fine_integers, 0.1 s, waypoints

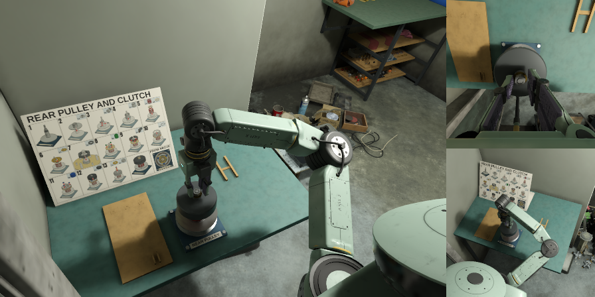R 627 124 1026, -1 0 -100, 3 -100 0, 28. Base. Camera 166 337 1699, 60 -37 -71, -46 -88 7
62659,12363,102646,-31392,-408,127,2764,0,0,0

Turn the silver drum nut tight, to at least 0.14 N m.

62631,12375,102717,-28305,-13505,107,2768,3,17,1
